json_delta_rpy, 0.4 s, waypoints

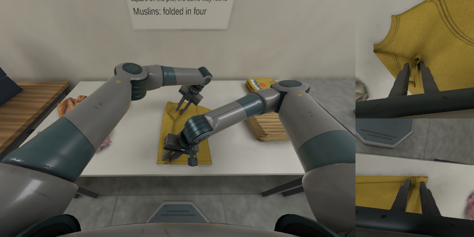R 365 45 28, 0 43 -90, 1 90 43, 26. L 674 -15 28, 0 42 -91, -55 -76 -35, 26. Base. Head 0 49. Camera 134 -2 574, 66 0 -75, 0 -100 0

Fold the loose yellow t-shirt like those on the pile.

{"right": {"position": {"x": -0.5, "y": -11.0, "z": -6.2}, "rotation": {"roll": -17.9, "pitch": 0.2, "yaw": 0.0}}, "left": {"position": {"x": -8.4, "y": -9.3, "z": -4.9}, "rotation": {"roll": -17.3, "pitch": -0.1, "yaw": 0.0}}, "base": {"forward": 0.0, "left": 0.1, "turn_left": 0.0}, "head": {"pan": 0.0, "tilt": -0.2}}
